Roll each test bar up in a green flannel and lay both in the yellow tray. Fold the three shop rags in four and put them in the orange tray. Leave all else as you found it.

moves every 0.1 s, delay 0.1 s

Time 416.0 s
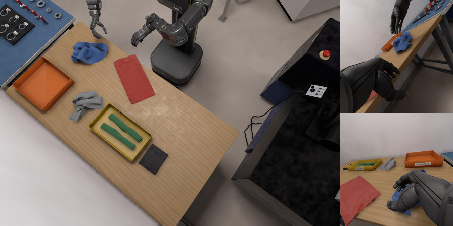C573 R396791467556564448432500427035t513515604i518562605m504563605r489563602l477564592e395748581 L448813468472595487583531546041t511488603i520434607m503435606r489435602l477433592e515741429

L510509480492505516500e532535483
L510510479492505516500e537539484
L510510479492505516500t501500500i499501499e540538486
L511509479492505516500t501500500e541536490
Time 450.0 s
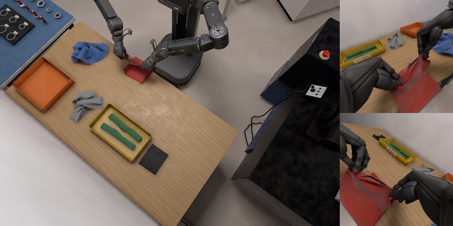C573 R435793426529596499469508405000t518539604i518548607m503537603r489538603l477540592e398739519 L464794415470588537569493572000t505460602i518463604m504448605r490452602l477458592e566732420

R491528481501501499500e508515483 L495526483
R491529482 L495528484500500499500
R492528484 L496527485501500499500
R493520490500501500500 L497519490
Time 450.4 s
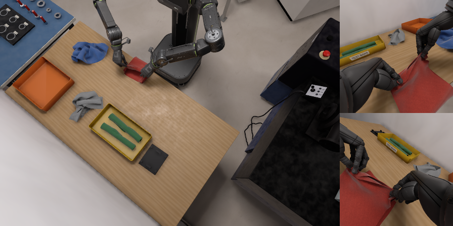C573 R432804418530595500469510405000t518539604i518548607m503537603r489538603l477540592e401745511 L461804408471588539569491572000t505460602i518463604m504448605r490452602l477458592e561739419

R496511496 L499510495500499499500
hold
hold
hold
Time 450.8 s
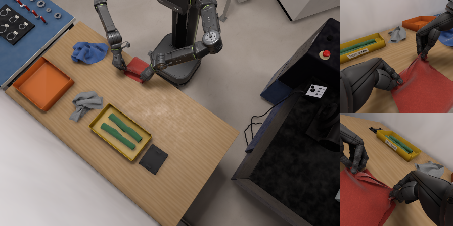C573 R432806417530595500469510405000t518539604i518548607m503537603r489538603l477540592e402746510 L461806407471588539568490572000t505460602i518463604m504448605r490452602l477458592e559740418

R498505500501501501500 L501504498499500498500e493497500
R498510499502502502500 L499508496498501496500e490498500
R498513498503503503500 L498510494497501495500
R497514498503503503500 L498511494497500494500
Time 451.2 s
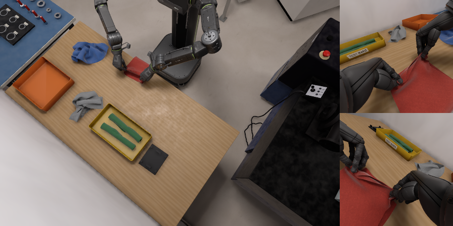C573 R431809416529596502468511406000t518539604i518548607m503537603r489538603l477540592e403747508 L460808405474589538569489572000t505460602i518463604m504448605r490452602l477458592e557740418

R497514499503503503500 L498512494497500494500
R498514499503503503500 L499511494498500494500
R498510500i497471486 L500508496
hold
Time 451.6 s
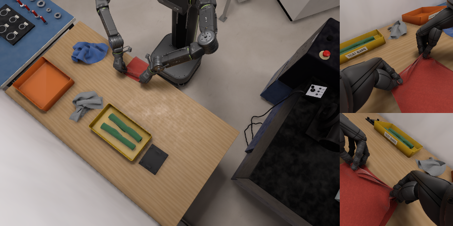C573 R431813415526597504465513407000t518539604i518548607m503537603r489538603l477540592e405749505 L459812403479591536568487572000t505460602i518463604m504448605r489452602l477458592e553741418

hold
L502500501499500499500
hold
hold
Rt500532480i497474488m501497497r500502500l499502500 L501501500t512472483i498514492m500509497r500503499l499498500
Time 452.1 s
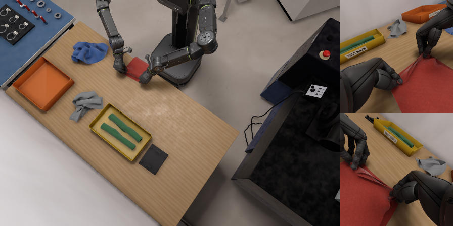C573 R431814415525597504464513407000t518539604i518548607m503537603r489538603l477540592e405749505 L459812403480591536568487572000t505460602i518463604m504448605r489452602l477458592e553741418

Rt497513492i499489495m500506500r500506500l498508501 Lt509489495i499500499m499502499r500497500l497492501
Rt495489499i499505498m500514501r498518500l498517501 Lt508512502i501484502m499495500r500491500l499485501
Rt494480500i499511499m499519502r499521501l500518500 L502500501t508521502i500479501m499493500l501484500
Rt494478500i499513498m501519502r500513500l501512500 Lt509524503i500479501m500494500r500491500
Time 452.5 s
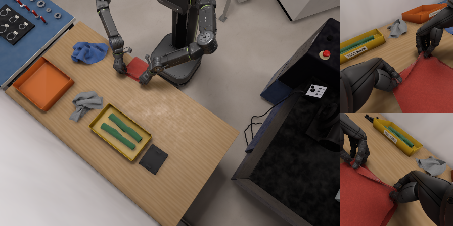C573 R430814415525597504464514408007t515531604i518552606m503550604r488553603l475554593e405749505 L460813403480591536568487572008t509468603i518451605m503443605r489445602l476445592e553741418

Rt497485500i500509499m501511501r501507499l501507499 Lt505517501i499484499l501494499
Rt499495500i500502499l501504499 Lt501505500i499491500r500497500
Rt500501500i500499500m500500501
Rm500499500l501501500 Lt499498500i500501501m500501500l500499500
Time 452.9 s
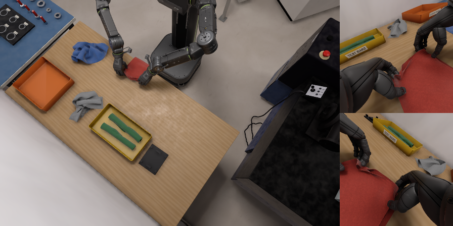C573 R430814415525597504464514408030t512518604i518560605m504561605r489560602l477562591e405749505 L460813403480591536568486572032t513483604i517436605m503439605r489440602l477439592e553741418

Rt501505500r501497500l500496500 Li501504500
Rt501509499i500498500m500499499 Li501504500
Rt501511498i500497499m500498499r500497500
Rt500507499r500498500l500498500
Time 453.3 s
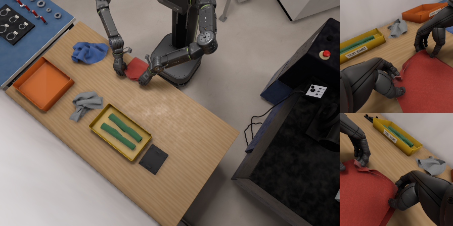C573 R430814415525597504464514408020t513526603i518558605m503559605r490557602l477558591e405749505 L460813403481591536568486572029t513481604i518440605m503440605r489440602l477438592e553741418

Rt499493501i500501500m500501500r500503500l500504500
Rm500501501
Ri500502501
hold
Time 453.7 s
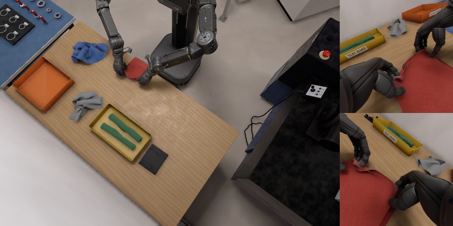C573 R430814415525597504464514408026t512520604i518559605m503559605r490559602l477562591e405749505 L460813403481591536568486572029t513481604i518440605m503440605r489440602l477438592e553741418

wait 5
R500499502 L500499501
hold
hold
hold
R499499499496501504500 L499499500492498501500e499500500
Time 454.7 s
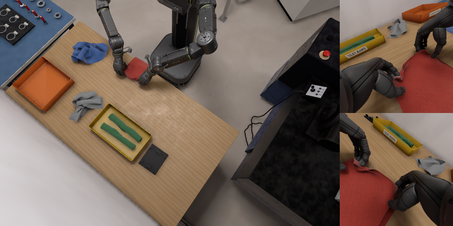C573 R430814416525597504464514408027t512519604i518559605m503559605r490560602l477562591e405749506 L460812403481591536568486572029t513481604i518440605m503440605r489440602l477438592e553741418

R498499498491501509500 L498498499485497503500
R497498497488502511500 L496497498480496504500
R497498497487502512500 L496497498479495505500
R497498495488501510500 L494497496481495505500
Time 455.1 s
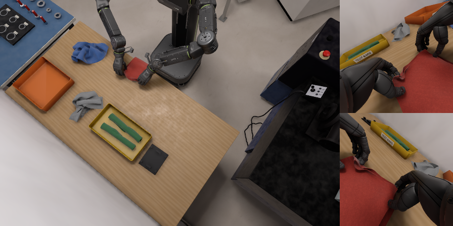C573 R429814414514599492462498408028t512519604i518559605m503559605r490560602l477562591e404748507 L458812401476596516565504576029t513481604i518440605m503440605r489440602l477438592e553741418

R496499493489501509500 L494498493483496505500
R496499492490501508500 L493499492484497504500
R496499493491501508500 L493500492485497503500
R495499493493501505500 L493499490
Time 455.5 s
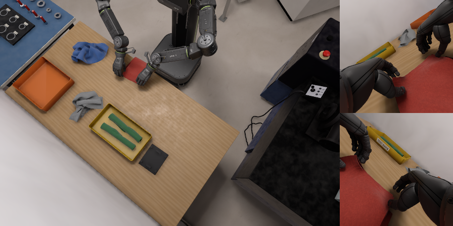C573 R427813411505598481461485409028t512519604i518559605m503559605r490560602l477562591e404750507 L456812398472596498561520576029t513481604i518440605m503440605r489440602l477438592e553745418

R493499492496501503500 L493499488495498502500
R492499492 L492500486
R492497492 L493498485
R493486496 L499487485
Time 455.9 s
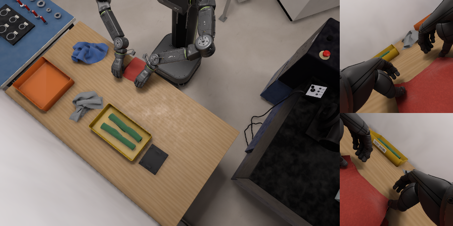C573 R425813408501597477461479410028t512519604i518559605m503559605r490560602l477562591e405752506 L453812393470595491560526576029t513481604i518440605m503440605r489440602l477438592e551748418

R494474502 L507473486500500499500e505478501
R500469513499499502500 L519467489501500494500
R507470522498498505500 L529466493503499489500
R511473528497497507500 L536468495505499485500
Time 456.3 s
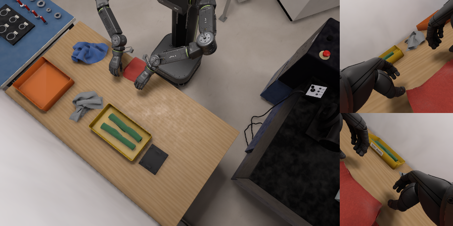C573 R424804410499597476463477410028t512519604i518559605m503559605r490560602l477562591e403746509 L458803388476597492561521577028t513481604i518440605m503440605r489440602l477438592e554739418

R513475530497497507500 L538469496505499484500
R514476531497496507500 L539470497506499483500
R514478531497496507500 L539471498505499484500
R515485529e494489514 L538477500504499488500
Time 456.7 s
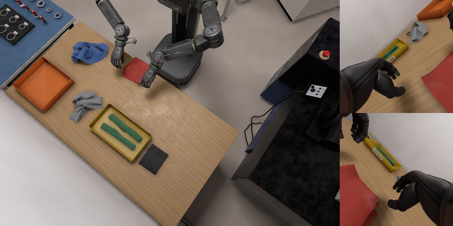C573 R428796420492595471469470410028t512519604i518559605m503559605r490560602l477562591e399742516 L472793386494600498562505578028t513481604i518440605m503440605r489440602l477438592e561728421

R516494527501499502500 L538483502e529498504
R517500525 L538488503
R519502524503500499500 L539490503
R519502524 L539491503
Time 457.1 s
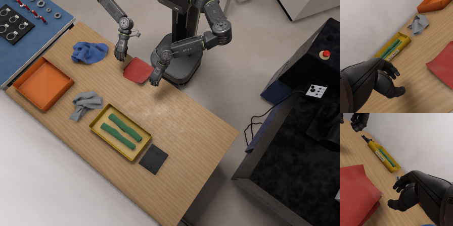C573 R433795428490595472470470409028t512519604i518559605m503559605r490560602l477562591e398740519 L484788387499600500562501579028t513481604i518440605m503440605r489440602l477438592e569727422

R518502525503500499500 L538491504
R517502525 L538490504
R516502523502500499500 L536491503
R511502516 L525493502
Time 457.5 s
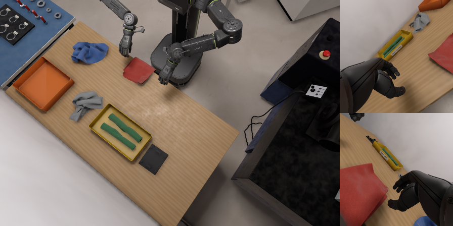C573 R439795436491596474470473409028t512519604i518559605m503559605r490560602l477562591e397740521 L497785388499600500562501579028t513481604i518440605m503440605r489440602l477438592e582729426

R506501509 L513497502
R501500503501500500500
R500500502
hold
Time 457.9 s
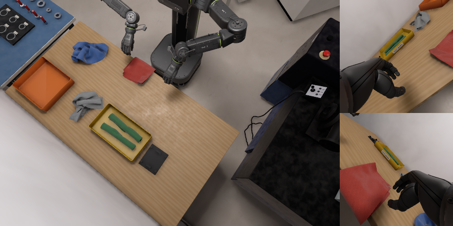C573 R441796439492597475469474408028t512519604i518559605m503559605r490560602l477562591e397740521 L502784388500600500562500579028t513481604i518440605m503440605r489440602l477438592e589730428

hold
B498503500
B491511500
B482522500
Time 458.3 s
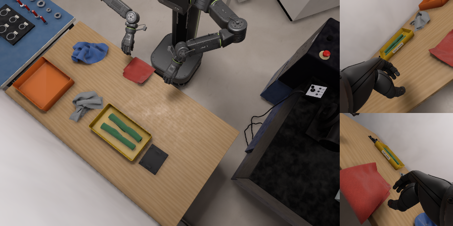C573 R442796440492597476469474408028t512519604i518559605m503559605r490560602l477562591e399740521 L503784388500600500562500579028t513481604i518440605m503440605r489440602l477438592e591730428

B474533500
B468541500
B465545500
B465544500
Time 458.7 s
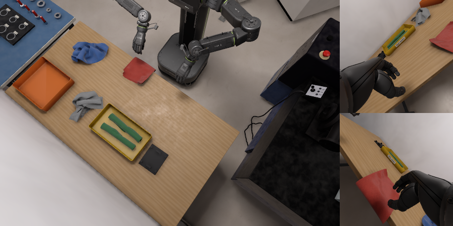C573 R465796442492597475470474408028t512519604i518559605m503559605r490560602l477562591e420740523 L526783390500600500562500579028t513481604i518440605m503440605r489440602l477438592e613730430

B468541500
B473534501
B480525500
B489514500
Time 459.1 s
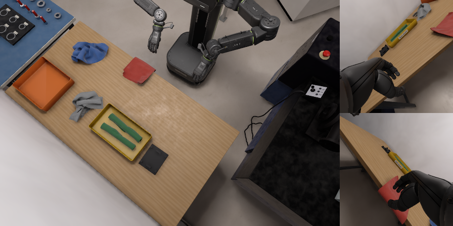C573 R485796443491597476470474408028t512519604i518559605m503559605r490560602l477562591e439740525 L546784392499600500561500579028t513481604i518440605m503440605r489440602l477438592e631730432

hold
hold
hold
hold
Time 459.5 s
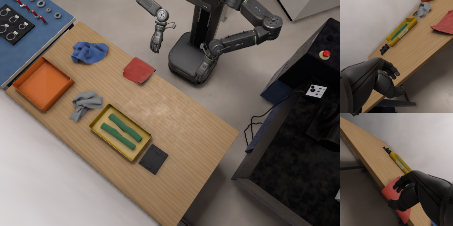C573 R485796443492597476470474408028t512519604i518559605m503559605r490560602l477562591e441740525 L545784392500600500562500579028t513481604i518440605m503440605r489440602l477438592e632730432

hold
hold
hold
hold
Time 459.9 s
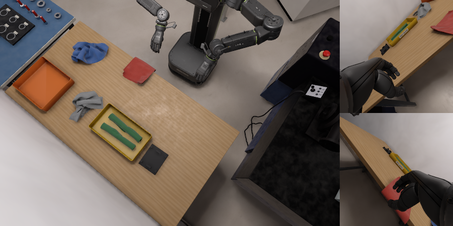C573 R486796443492597476470474408028t512519604i518559605m503559605r490560602l477562591e441740525 L546784392500600500561500579028t513481604i518440605m503440605r489440602l477438592e633730432

hold
hold
hold
R501500501500500499500
R505503501500501495500
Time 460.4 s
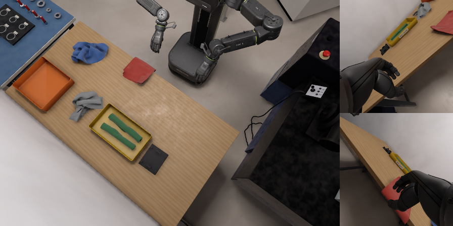C573 R486796443492597476470474408028t512519604i518559605m503559605r490560602l477562591e441740525 L546784392500600500561500579028t513481604i518440605m503440605r489440602l477438592e633730432

R513507502500502487500
R524512504501504477500e499514500
R535516506502506465500e498519501
R546516508504509454500e498527502
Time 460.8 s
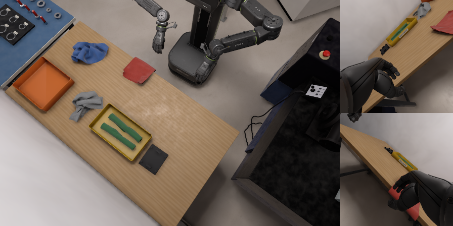C573 R492799444509597476463481409028t512519604i518559605m503559605r490560602l477562591e441743525 L546784392500600500561500579028t513481604i518440605m503440605r489440602l477438592e633730432

R554513510507513443500e498535505
R560509512511517433500e499542507
R561500512515522424500e500544510
R558489512521526417500e501548514
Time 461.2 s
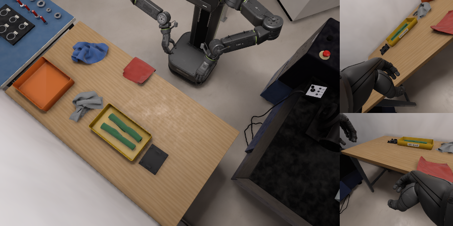C573 R513803447566572478449522417028t512519604i518559605m503559605r490560602l477562591e440753526 L546784392500600500561500579028t513481604i518440605m503440605r489440602l477438592e633730432

R549479511528528410500e503550519
R535471508534529405500e505552524
R518466504540528401500e508552528
R499467501543526398500e510550532
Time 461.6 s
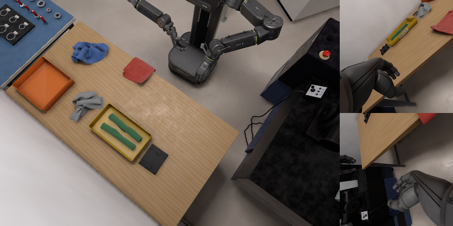C573 R530793449591490459487586451028t512519604i518559605m503559605r490560602l477562591e441770531 L546784392500600500561500579028t513481604i518440605m503440605r489440602l477438592e633730432

R480471498545524396500
R463480498544520395500e515543539
R449491500541517395500e516537540
R441502504534514397500e516531541
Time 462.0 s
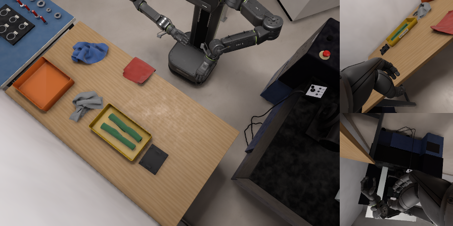C573 R521782447524446419582556486028t512519604i518559605m503559605r490560602l477562591e445788543 L546784392500600500562500579028t513481604i518440605m503440605r489440602l477438592e633730432

R435513508527513400500e518529542
R432521513520513405500e519525541
R433528519513513412500e519521540
R437532524506514421500e519517538
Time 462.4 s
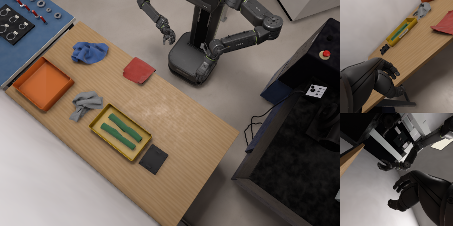C573 R494789450463494407577442473028t512519604i518559605m503559605r490560602l477562591e452799561 L546784392500600500562500579028t513481604i518440605m503440605r489440602l477438592e633730432

R443533527501515431500
R450531529497515441500
R458528528495514452500
R466523525495513463500
